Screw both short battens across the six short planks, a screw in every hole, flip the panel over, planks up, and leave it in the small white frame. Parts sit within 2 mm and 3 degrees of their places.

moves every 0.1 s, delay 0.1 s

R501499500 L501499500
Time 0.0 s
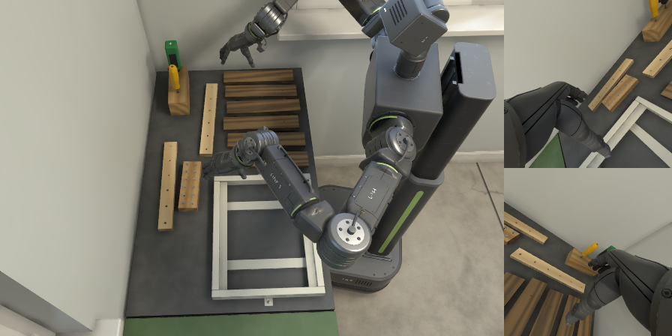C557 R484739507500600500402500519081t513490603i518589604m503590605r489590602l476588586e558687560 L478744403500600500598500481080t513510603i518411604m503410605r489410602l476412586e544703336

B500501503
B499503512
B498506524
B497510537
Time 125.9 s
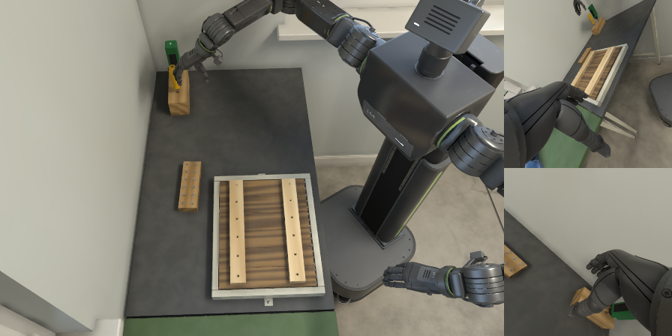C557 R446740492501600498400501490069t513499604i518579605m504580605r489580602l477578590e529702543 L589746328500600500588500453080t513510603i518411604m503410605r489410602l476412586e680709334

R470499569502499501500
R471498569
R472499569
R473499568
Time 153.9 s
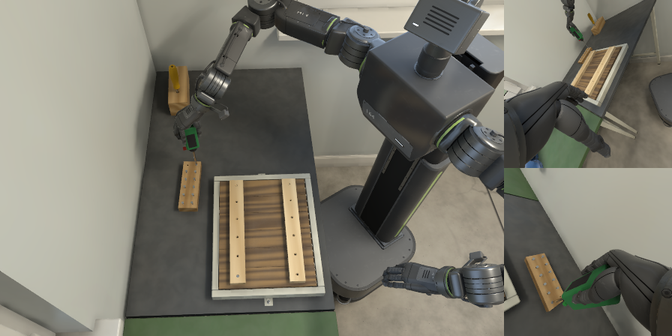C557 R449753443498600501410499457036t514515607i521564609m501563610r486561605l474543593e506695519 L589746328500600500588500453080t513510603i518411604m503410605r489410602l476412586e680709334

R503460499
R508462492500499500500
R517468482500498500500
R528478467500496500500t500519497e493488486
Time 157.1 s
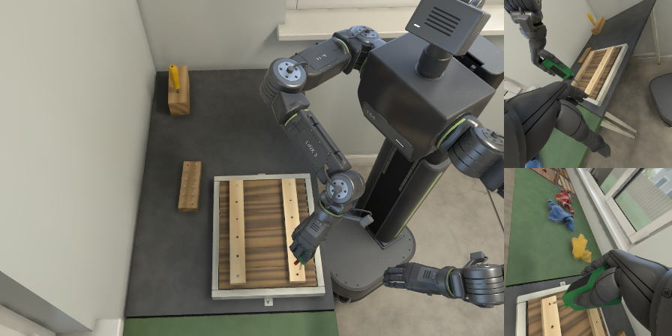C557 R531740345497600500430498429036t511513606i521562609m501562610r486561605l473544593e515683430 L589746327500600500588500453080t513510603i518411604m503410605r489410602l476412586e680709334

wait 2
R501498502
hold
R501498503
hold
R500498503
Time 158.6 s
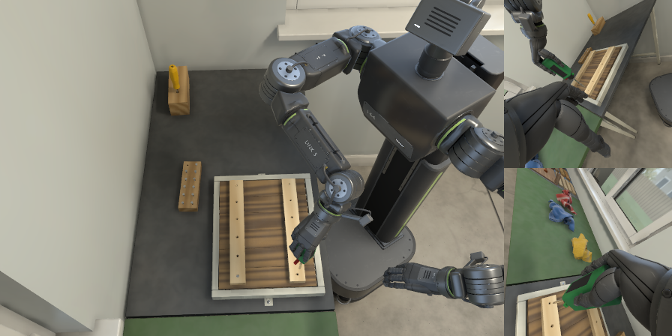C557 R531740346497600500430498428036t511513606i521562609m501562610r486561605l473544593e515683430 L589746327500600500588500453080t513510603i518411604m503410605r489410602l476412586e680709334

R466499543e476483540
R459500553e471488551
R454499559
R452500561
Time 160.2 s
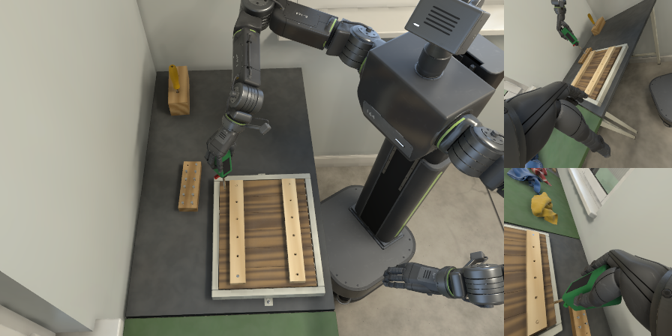C557 R475742413497600500430498428036t511513606i521562609m501562610r486561605l473544593e500685503 L589746328500600500588500453080t513510603i518411604m503410605r489410602l476412586e680709335

R452500561e517512540
R452502560e517512536
R454508557e515511529
R459516552e510511519
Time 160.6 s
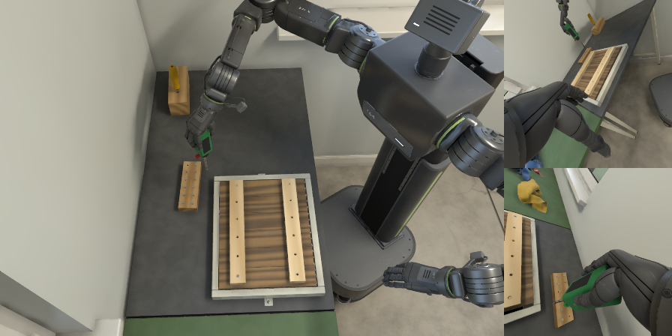C557 R459743432497600500430498429036t511513606i521562609m501562610r486561605l473544593e505689517 L589746328500600500588500453080t513510603i518411604m503410605r489410602l476412586e680709335

R471523538
R483526523
R493520511
hold
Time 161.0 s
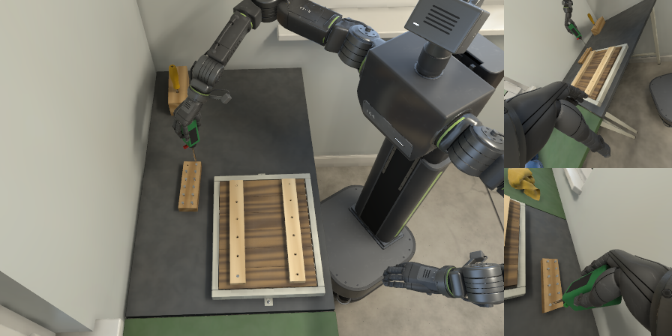C557 R450750443497600500430498429036t511513606i521562609m501562610r486561605l473544593e508692522 L589746328500600500588500453080t513510603i518411604m503410605r489410602l476412586e680709335

hold
hold
hold
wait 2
R501498499
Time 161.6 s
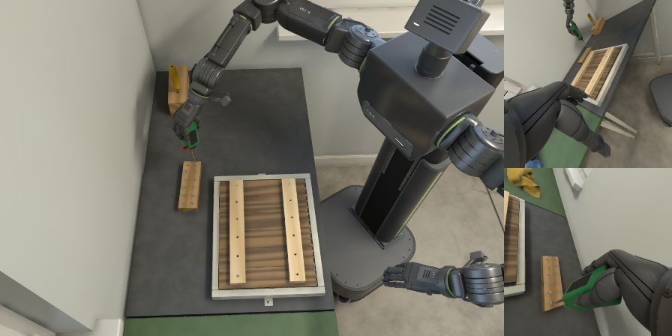C557 R449752444497600500430498429036t511513606i521562609m501562610r486561605l473544593e508693522 L589746328500600500588500453080t513510603i518411604m503410605r489410602l476412586e680709335

hold
R501498499
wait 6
R501502500
R501506501500499500500
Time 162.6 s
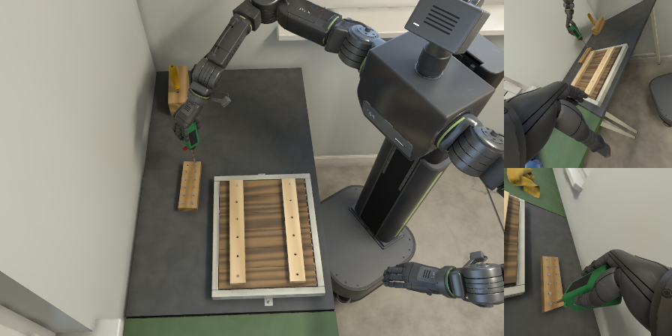C557 R449752443497600500430498429036t511513606i521562609m501562610r486561605l473544593e508693522 L589746328500600500588500453080t513510603i518411604m503410605r489410602l476412586e680709335

R501507501
R501506501
R502506501
R502507500
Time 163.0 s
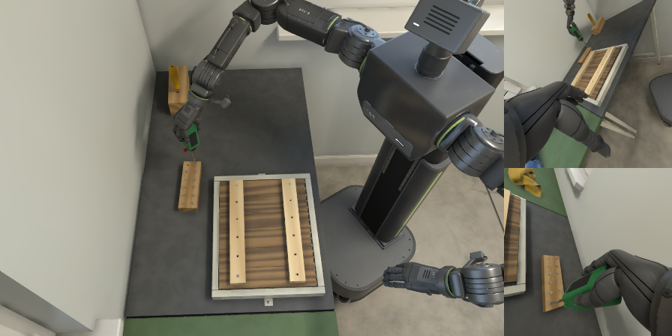C557 R449754443497600500430498428036t511513606i521562609m501562610r486561605l473544593e507694521 L589746328500600500588500453080t513510603i518411604m503410605r489410602l476412586e680709335

R503508501
R502508501
hold
R500507502
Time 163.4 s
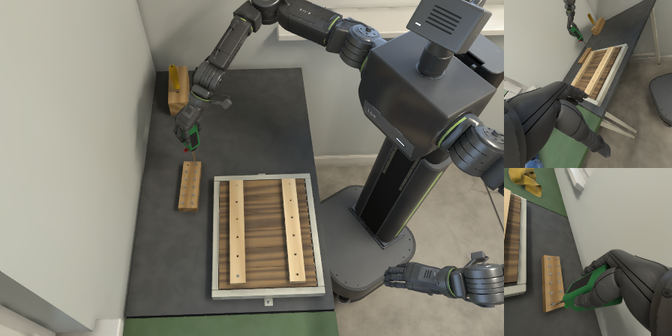C557 R450755443496600500431497428036t510513606i521561609m501562610r486560605l473544593e507694521 L590746328500600500588500453080t513510603i518411604m503410605r489410602l476412586e680709334

R500504502
R500501502
R500497502
R500492502
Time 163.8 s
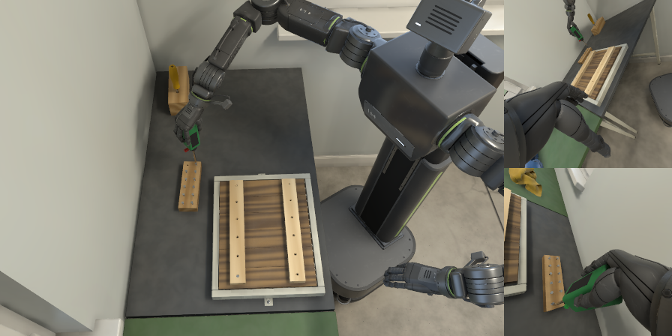C557 R450755443496600500431498428036t510512606i521561609m501562609r486560605l473544593e507694521 L590746328500600500588500453080t513510603i518411604m503410605r489410602l476412586e680709334

R501484501
R501475501
R502465501
R503460499
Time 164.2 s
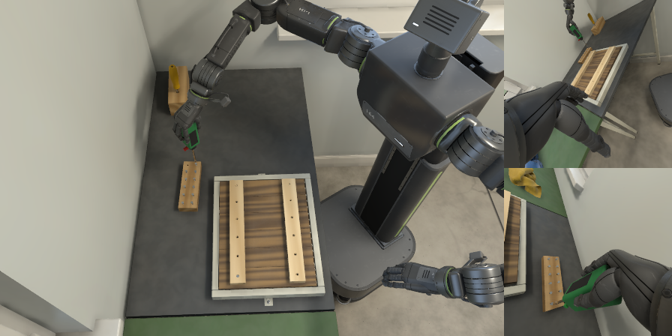C557 R450750443497600500430498428036t510513606i521561609m501562610r486560605l473544593e508693522 L589746328500600500588500453080t513510603i518411604m503410605r489410602l476412586e680709335

R509462492e501487499
R516467481
R528478467
R537487455
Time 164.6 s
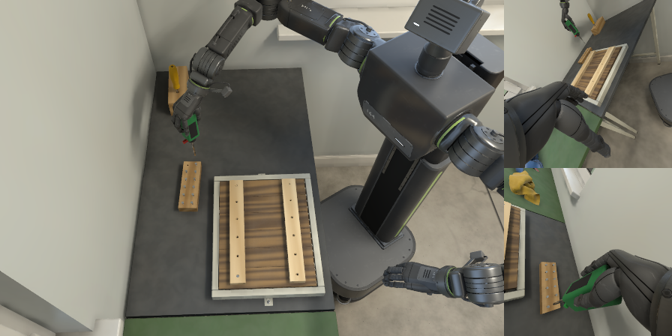C557 R451740441497600500430498428036t510513606i521561609m501562610r486560605l473544593e508690522 L589746328500600500588500453080t513510603i518411604m503410605r489410602l476412586e680709334

R545494447
R548497443e484486466
R549499442e483485460
R550499442e483486455
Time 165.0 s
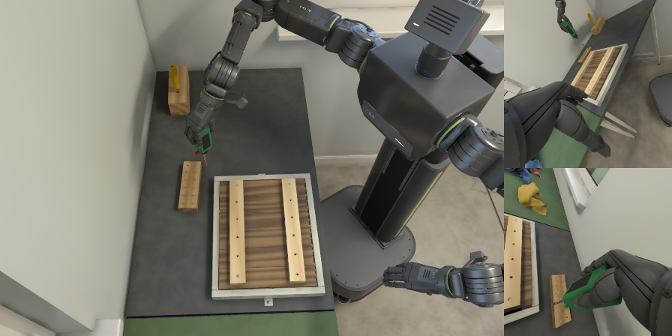C557 R463738426497600500430498428036t510513606i521561609m501562610r486560605l473544593e505687515 L589746328500600500588500453080t513510603i518411604m503410605r489410602l476412586e680709334

R550499442e484487449
R550498442e486487445
R550498442e489487441
R550498442e492488437
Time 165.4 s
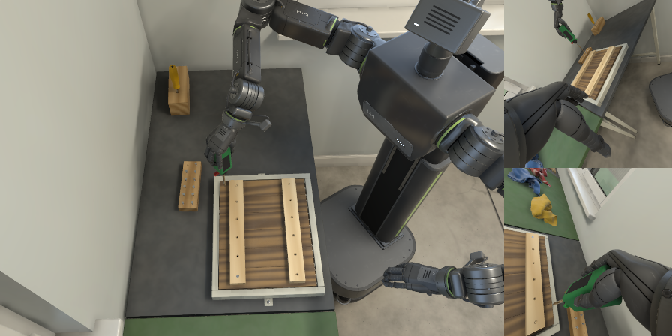C557 R479738408497600500430498428036t510513606i521561609m501562610r486560605l473544593e499682500 L589746328500600500588500453080t513510603i518411604m503410605r489410602l476412586e680709335

R550499442e496489433
R550498442499500500500e500491432
R549498442e504493431
R549499443e509496430
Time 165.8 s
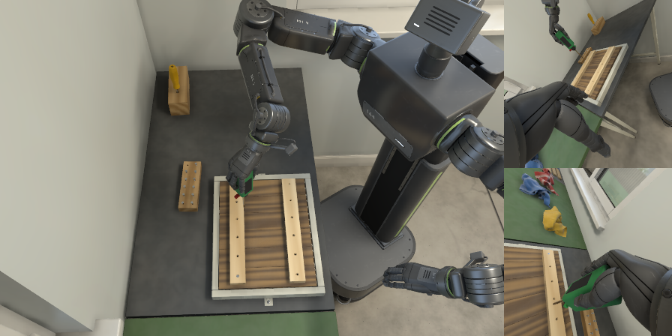C557 R494738389497600500430498428036t510513606i521561609m501562610r486560605l473544593e498678480 L589746327500600500588500453080t513510603i518411604m503410605r489410602l476412586e680709335

R550499442e514497430
R550499443e519498431
R549498443e524501431
R549498443e528503434
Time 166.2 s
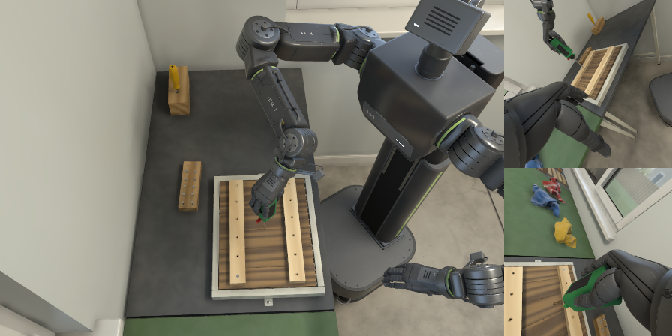C557 R509738371497600500430498428036t510513606i521561609m501562610r486560605l473544593e501677458 L589746327500600500588500453080t513510603i518411604m503410605r489410602l476412586e680709335

R548498445e531505438
R545499448e533507443
R536503459e527514454
R526507471e518520468
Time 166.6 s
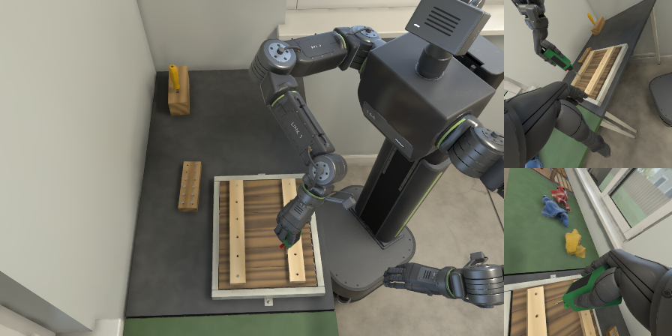C557 R524738353497600500430498428036t510513606i521561609m501562610r486560605l473544593e510678438 L590746327500600500588500453080t513510603i518411604m503410605r489410602l476412586e680709335

R515507485e509519482
hold
hold
hold
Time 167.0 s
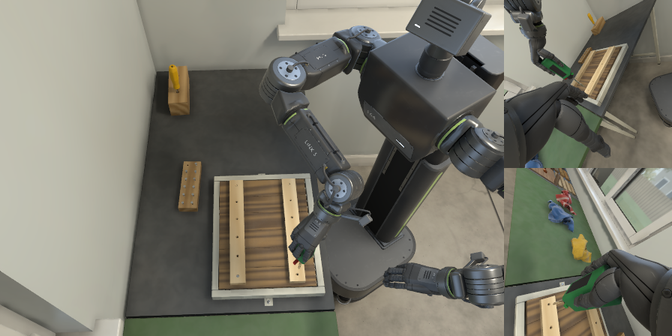C557 R531740345497600500430498428036t510513606i521561609m501562610r486560605l473544593e515683430 L589746327500600500588500453080t513510603i518411604m503410605r489410602l476412586e680709334

hold
hold
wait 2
R499499503
hold
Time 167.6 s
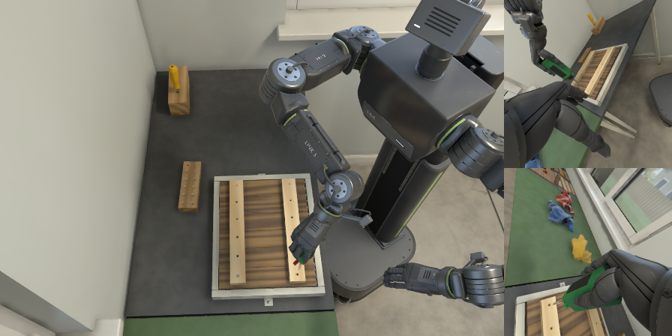C557 R531740345497600500430497428036t510513606i521561609m501562610r486560605l473544593e515684430 L589746327500600500588500453080t513510603i518411604m503410605r489410602l476412586e680709334

hold
hold
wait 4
R490498514e494489511
R479498527e487484522
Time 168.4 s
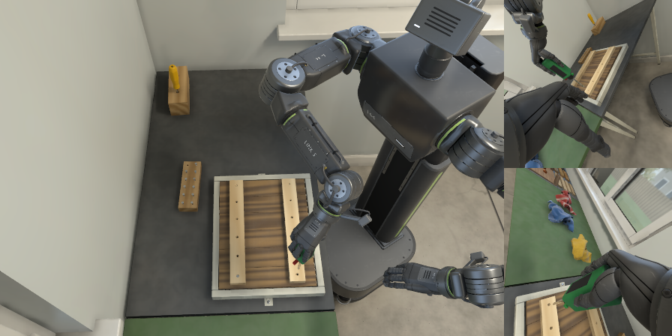C557 R530740345497600500430497428036t510513606i521561609m501562610r486560605l473544593e514684430 L589746327500600500588500453080t513510603i518411604m503410605r489410602l476412586e680709334

R466499543e476483540
R459499553e471489551
R454499559e470494558
R453500561e472497563
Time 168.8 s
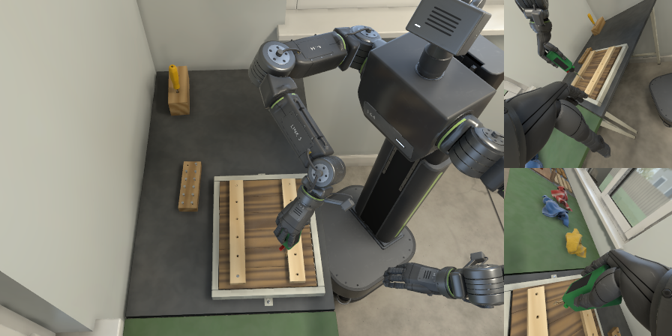C557 R520741357497600499430497428036t510513606i521561609m501562610r486560605l473544593e508679440 L589746327500600500588500453080t513510603i518411604m503410605r489410602l476412586e680709334

R453500561e476499565
R452500561e480501568
R452499561e484507569
R451500562
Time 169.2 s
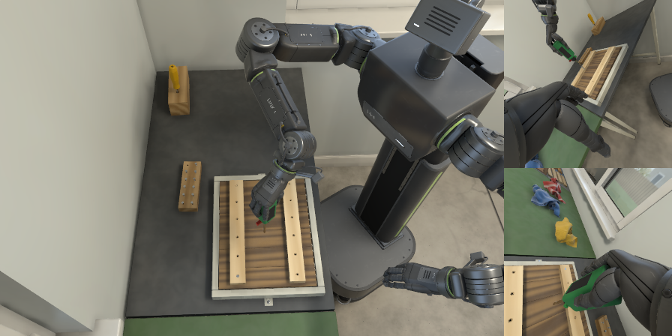C557 R505741376497600499430497428036t510513606i521561609m501562610r486560605l473544593e500679461 L589746327500600500588500453080t513510603i518411604m503410605r489410602l476412586e680709335

R452500562
R452500561
R452500561e504509566
R452500561e508509562
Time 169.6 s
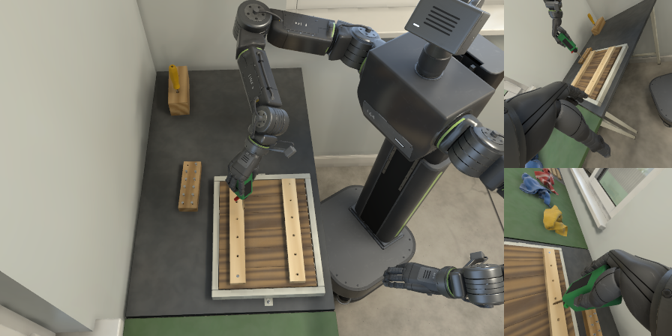C557 R490741394497600499430497428036t510513606i521561609m501562610r486560605l473544593e497682483 L589746328500600500588500453080t513510603i518411604m503410605r489410602l476412586e680709335

R452500561e512507560
R452500561e514510555
R452500561e516510550
R452500561e517510545
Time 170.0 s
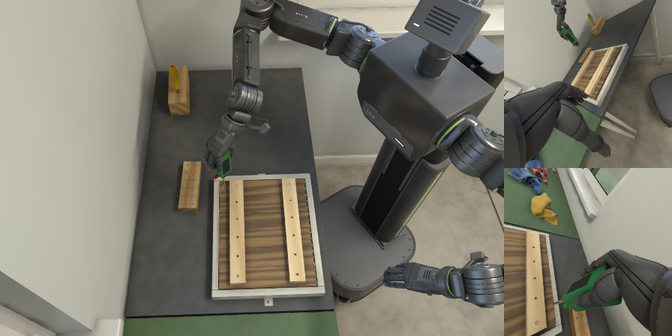C557 R474742413497600499431497428036t510513606i521561609m501562610r486560605l473544593e500685503 L589746328500600500588500453080t513510603i518411604m503410605r489410602l476412586e680709335

R452500561
R453501560
R455507557
R459516552500500501500
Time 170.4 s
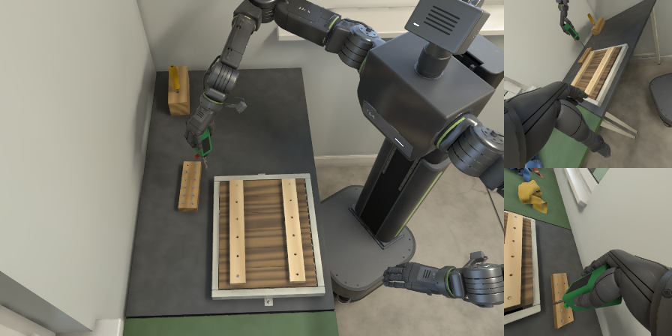C557 R459743431497600499430497428036t510513606i521561609m501562610r486560605l473544593e505689516 L589746328500600500588500453080t513510603i518411604m503410605r489410602l476412586e680709335

R470524538
R482527523
R493520511
R499511504
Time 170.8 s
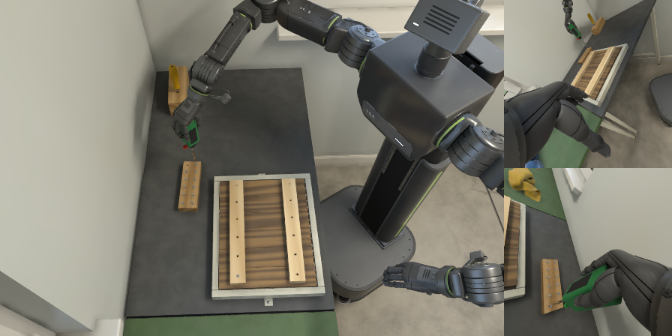C557 R449750443497600499431497428036t510513606i521561609m501562610r486560605l473544593e508693522 L589746328500600500588500453080t513510603i518411604m503410605r489410602l476412586e680709334

hold
hold
hold
hold
hold
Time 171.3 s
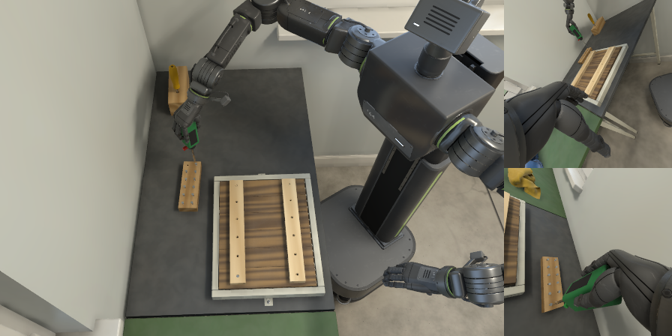C557 R449752444497600499430497428036t510513606i521561609m501562610r486560605l473544593e508694522 L589746328500600500588500453080t513510603i518411604m503410605r489410602l476412586e680709335

hold
R502498499
hold
hold
R501498500
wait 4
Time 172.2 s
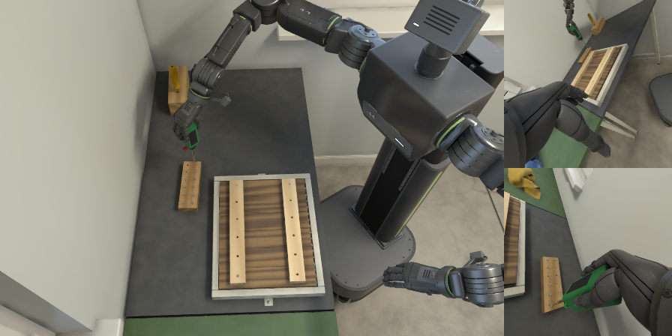C557 R449752443496600499430497428036t510513606i521561609m501562610r486560605l473544593e508694522 L589746328500600500588500453080t513510603i518411604m503410605r489410602l476412586e680709334

hold
R501500501499500500500
R502502501
R502504501
R502504501
R501504501
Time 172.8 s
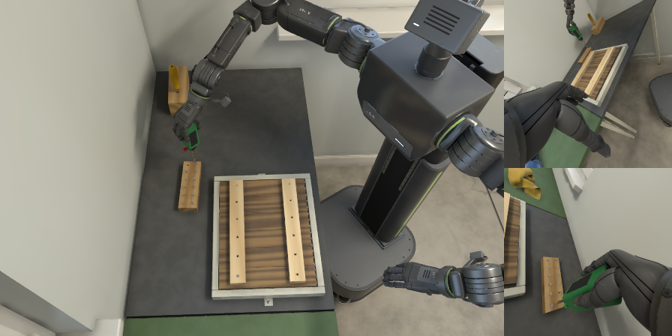C557 R450753443497600498430496428036t510513606i521561609m501562610r486560605l473544593e508694522 L589746328500600500588500453080t513510603i518411604m503410605r489410602l476412586e680709335

R501504500e499497498
R501505500
R502506500
R502507501
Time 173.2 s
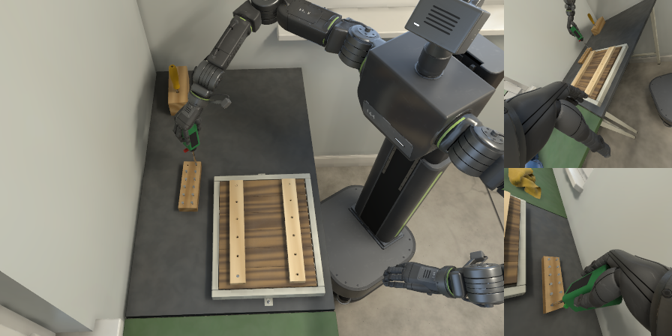C557 R450754443497600498431496428036t510513606i521561609m501562610r486560605l473544593e508694522 L589746328500600500588500453080t513510603i518411604m503410605r489410602l476412586e680709334

R501507501
R501507501500500499500
R500506501
R500502502
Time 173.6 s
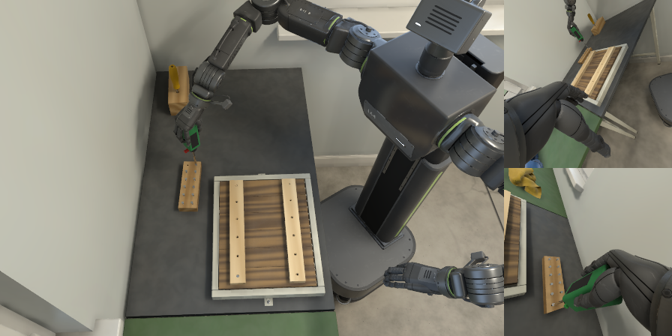C557 R450755443496600498431496428036t510513606i521561609m501562610r486560605l473544593e507694521 L590746328500600500588500453080t513510603i518411604m503410605r489410602l476412586e680709334

R501499502
R501495502
R501490501
R501482501
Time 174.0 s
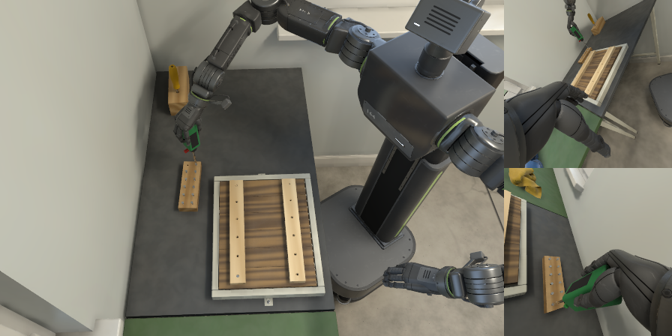C557 R450755443497600498430497428036t510513606i521561609m501562610r486560605l473544593e508694522 L589746328500600500588500453080t513510603i518411604m503410605r489410602l476412586e680709334

R501473501
R502465501
R503460499
R508462492
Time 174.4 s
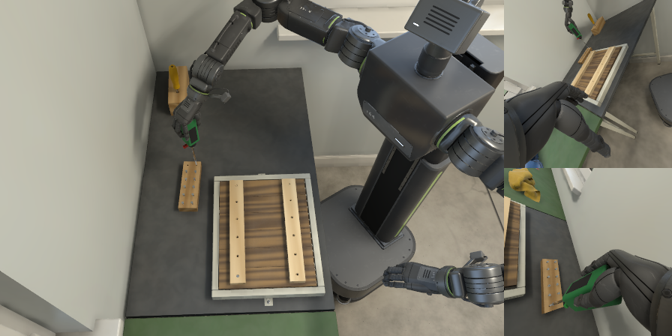C557 R450747443497600498430497428036t510513606i521561609m501562610r486560605l473544593e508693522 L589746328500600500588500453080t513510603i518411604m503410605r489410602l476412586e680709335

R516468482
R528478467e493486486
R537487455
R545493446
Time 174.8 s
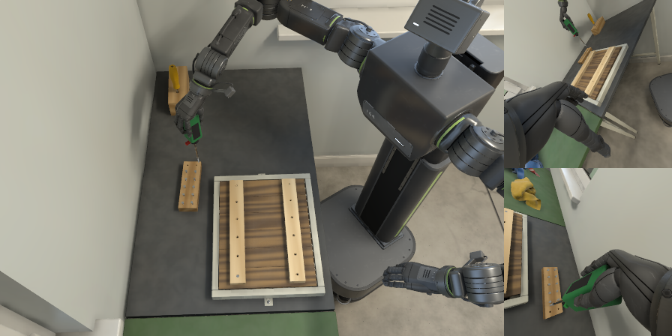C557 R455738437497600498430497428036t510513606i521561609m501562610r486560605l473544593e508690522 L589746328500600500588500453080t513510603i518411604m503410605r489410602l476412586e680709334

R548497443
R549498442
R550499442e483486455
R550499442e484485449
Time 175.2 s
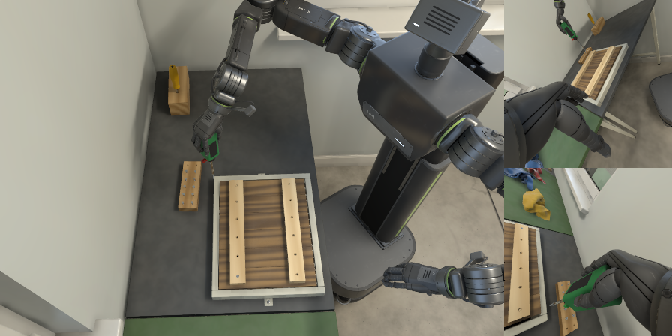C557 R469737419497600499430497428036t510513606i521561609m501562610r486560605l473544593e503686512 L589746328500600500588500453080t513510603i518411604m503410605r489410602l476412586e680709334

R550498442e486485444
R549498442e488487440
R550498442e491489438
R549499442e495490433
